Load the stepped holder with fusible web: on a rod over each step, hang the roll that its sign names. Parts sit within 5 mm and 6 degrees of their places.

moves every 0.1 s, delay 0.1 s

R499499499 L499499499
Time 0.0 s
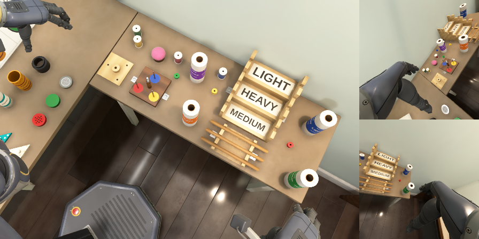C576 R557675236500600500581500559096t515488623i521606624m504606625r487607622l472604602e529669156 L416674352500600500419500441096t515512623i521394624m504394625r487393622l472396602e347681320

Re502506504
Re504512510
Re505515514
hold
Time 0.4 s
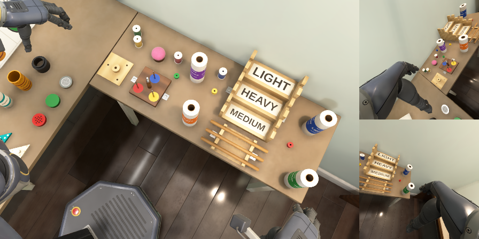C576 R557675236500600500581500559096t515488623i521606624m504606625r487607622l472604602e530671158 L416674352500600500419500441096t515512623i521394624m504394625r487393622l472396602e348681320

hold
hold
hold
B501497503
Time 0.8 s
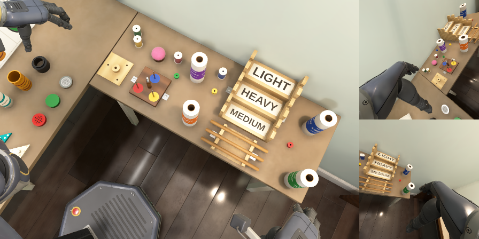C576 R557675236500600500581500559096t515488623i521606624m504606625r487607622l472604602e530673160 L416674352500600500419500441096t515512623i521394624m504394625r487393622l472396602e347681320

R500500499 B503489510
B507477519
B510465528
B513456536
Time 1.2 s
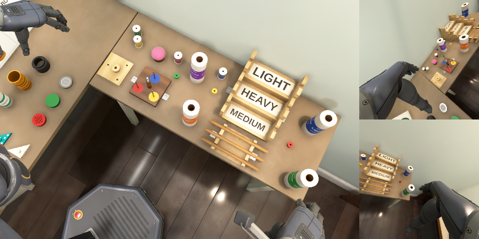C576 R560674238500600500578500562096t515488623i521606624m504606625r487607622l472604602e536674161 L415674349500600499422500438096t515512623i521394624m504394625r487393622l472396602e348681315

B516449542
B518444547
B519440550
B519439552
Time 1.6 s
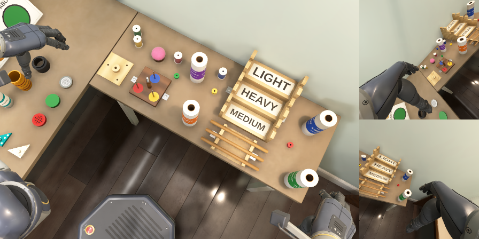C576 R576675243500600500569500572096t515488623i521606624m504606625r487607622l472604602e559674163 L417674333500600500431500428096t515512623i521394624m504394625r487393622l472396602e354681293

B519440551
B519443548
B517448543
B514456538
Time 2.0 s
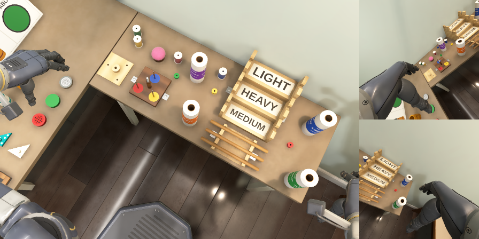C576 R591675252500600500558500582096t515488623i521606624m504606625r487607622l472604602e587673172 L420674317500600500442500418096t515512623i521394624m504394625r487393622l472396602e364681268

B511465531
B507474522
L496501500 B504485512
hold
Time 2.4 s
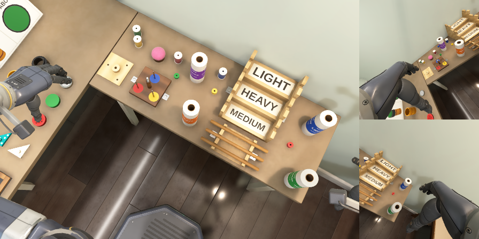C576 R599675259499600500550500586096t515488623i521606624m504606625r487607622l472604602e603673179 L424674309500600500449500414096t515512623i521394624m504394625r487393622l472396602e372681253

hold
hold
hold
hold
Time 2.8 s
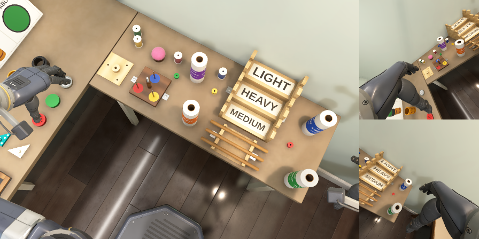C576 R598674259500600500550500586096t515488623i521606624m504606625r487607622l472604602e604673179 L422674309500600500450500414096t515512623i521394624m504394625r487393622l472396602e373681252

hold
hold
hold
hold
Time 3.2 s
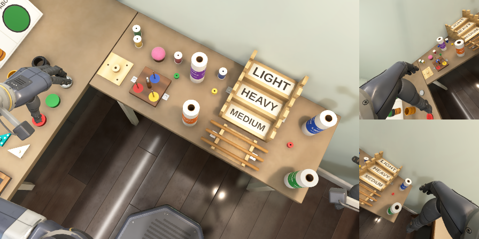C576 R599675259500600500550500586096t515488623i521606624m504606625r487607622l472604602e604673179 L423674309500600500450500414096t515512623i521394624m504394625r487393622l472396602e373681252

R500500499 L500500499
R500504499e500505501 L500504499e500505501
R500511498e500511501 L500511498e500511501
R500517498e500518501 L500517498e500517501
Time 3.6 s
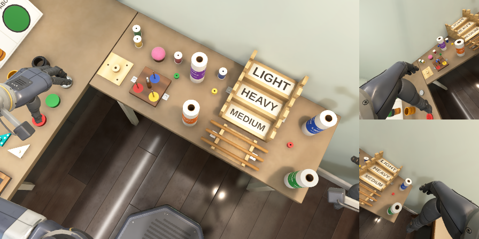C576 R598676259500600500550500586096t515488623i521606624m504606625r487607622l472604602e604674179 L423676309500600500450500414096t515512623i521394624m504394625r487393622l472396602e373682252

R500522499e500522500 L500521499e500522501
R500526499e500526500 L500526499e500526500
R500527499e500526500 L500527499e500526500
R500525499e500524500 L500524499e500525500
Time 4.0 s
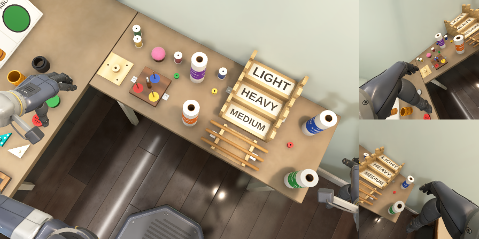C576 R598685259500600500550500586096t515488623i521606624m504606625r487607622l472604602e604684179 L423685309500600500450500414096t515512623i521394624m504394625r487393622l472396602e373691252

R500521498e500522500 L500521499e500522501
R500521498e500522501 L500521498e500522501
R500521499e500522501 L500521498e500522501
R500521499e500522501 L500521499e500521501
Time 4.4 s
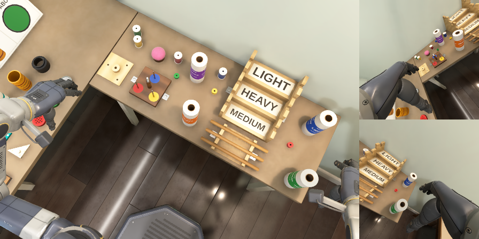C576 R598697259500600500550500586096t515488623i521606624m504606625r487607622l472604602e605694179 L423697309500600500450500414096t515512623i521394624m504394625r487393622l472396602e373702252

R500522499e500523501 L500522499e500522501
R500522499e500523501 L500522499e500522501
R499522499e500523501 L500522499e500522500
R499519498e500520501 L499519499e501520502
